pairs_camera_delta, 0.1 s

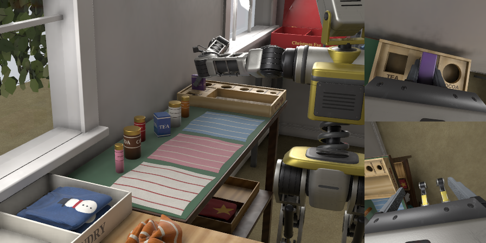R 633 -294 2018, -1 94 34, 95 11 -28, 110. L 71 -174 2261, -45 75 49, 41 -31 86, 28. Base. Camera 678, 1 -94 -34

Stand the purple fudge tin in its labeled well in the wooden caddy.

R: position x=+0 y=+0 z=+0 | L: position x=+1 y=+8 z=+3 rotation rx=+0.0 ry=-0.1 rz=+0.3 grip=-4 | base forward=+0 left=+0 turn_left=+0.0
